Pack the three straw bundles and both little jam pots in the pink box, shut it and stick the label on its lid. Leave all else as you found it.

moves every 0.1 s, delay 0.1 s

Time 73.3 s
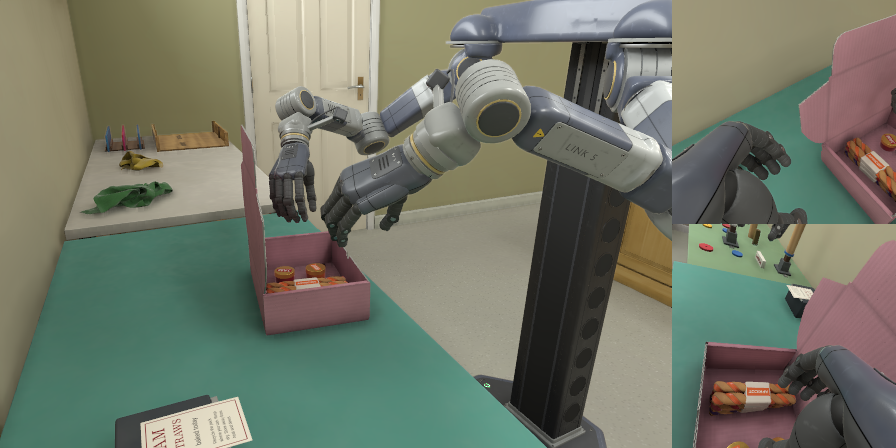C521 R484577480521597487470494405055t515512624i521582626m504582626r487582622l472584609e523555570 L505556405494587548600502509046t515483624i521422626m504423625r488422621l472420610e606543386

R496478535496516495500 L454487510512493501500
R494476539495515494500e514500522 L455488510512492501500
R492476541494515493500e513498522 L457491511511492501500
R489477541494515493500 L466498514508493501500
R486479539494515493500 L477505515505495501500
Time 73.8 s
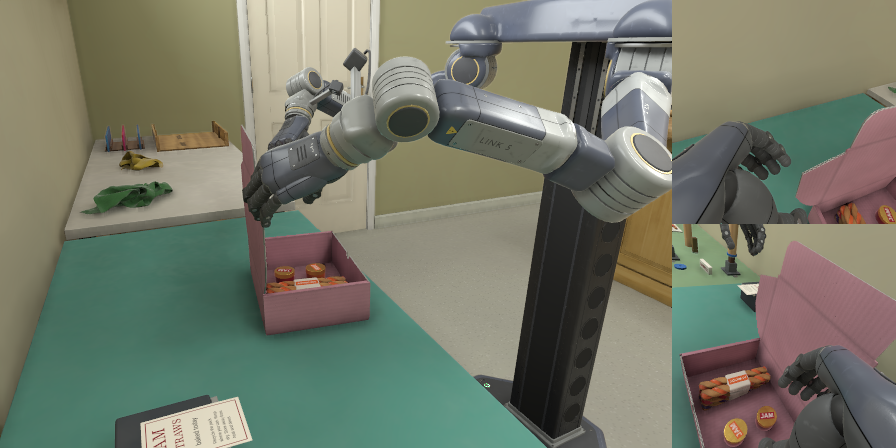C521 R480564500525593472441491420055t515512624i521582626m504582626r487582622l472584609e531557583 L479549411486574566598500522046t515483624i521422626m504423625r488422621l472420610e586537394

R484482534495516493500 L489505508
R482485528495516494500
R480487522495515495500
R477488518494515494500e497492504
R472488514494516494500e493490502
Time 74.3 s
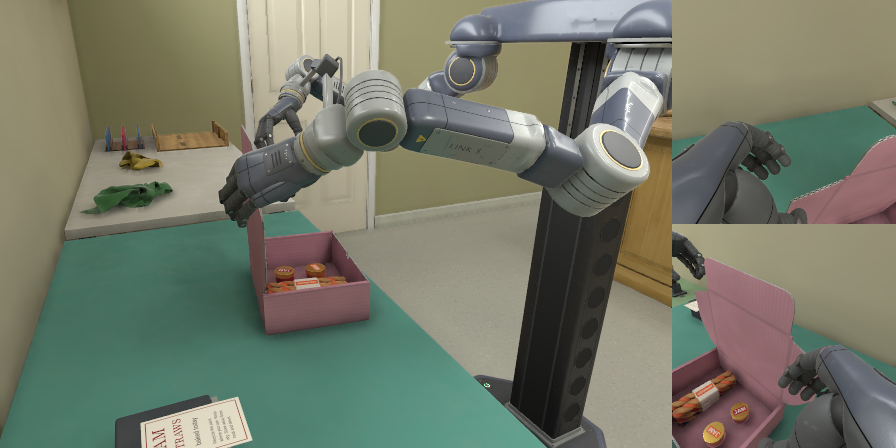C521 R470555517525585454419493442055t515512624i521582626m504582626r487582622l472584609e535556588 L472551415482571568597499526046t515483624i521422626m504423625r488422621l472420610e581537397

R468489509493515494500e489490498
R464490502492514493500
R463492496492514494500
R470499488494511495500 L502499500
R481506483495507497500
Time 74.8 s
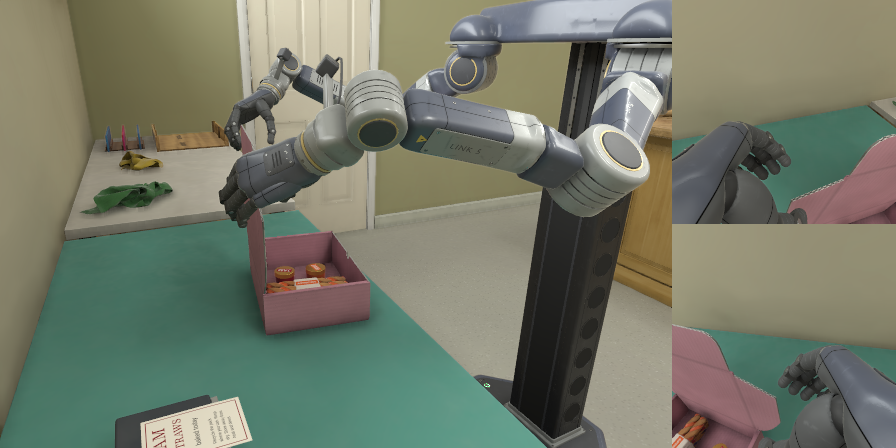C521 R451549519520574436405498468055t515512624i521582626m504582626r487582622l472584609e529550586 L472551415482571568597499526046t515483624i521422626m504423625r488422621l472420610e581537397

R492505488497504499500
R499502496
hold
hold
hold
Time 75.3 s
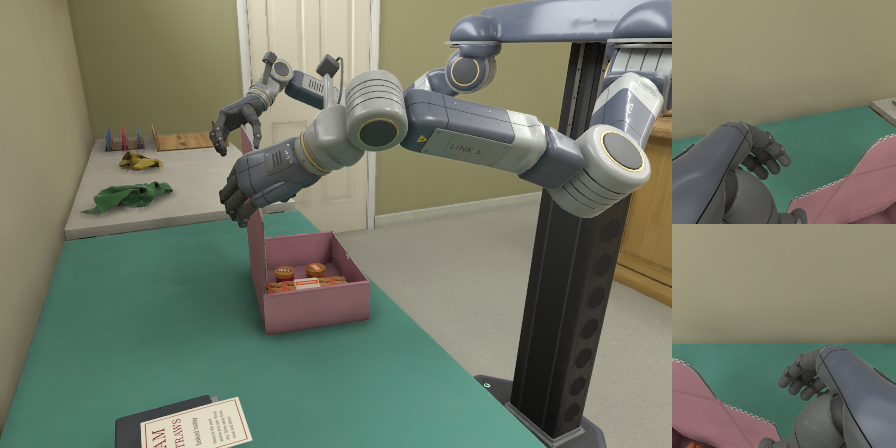C521 R445551515518571432403500474055t515512624i521582626m504582626r487582622l472584609e526551583 L472551415482571568597500526046t515483624i521422626m504423625r488422621l472420610e581537397

hold
hold
R502499499
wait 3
R503506493t500505500i500495500m500495500r500495499l500495500 L500507506t500496501i500506500m500504501r500505500l500504500e499501502
R505513486 L498514513e499505504
R505515484t500505500i500495500m500495500r500495500l500495500 L497515515t500496500i500506499m500505500r500505500l500504500
